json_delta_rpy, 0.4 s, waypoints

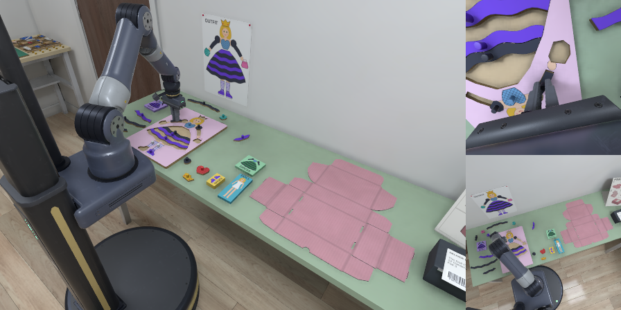R 511 187 32, 0 -1 -100, -2 100 -1, 10. Base. Camera -288 -776 763, 63 48 -61, 62 -79 2

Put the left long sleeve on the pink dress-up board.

{"arm": {"position": {"x": -0.6, "y": 0.0, "z": -5.8}, "grip": 0.00}, "base": {"forward": 0.4, "left": 0.7, "turn_left": 0.0}}
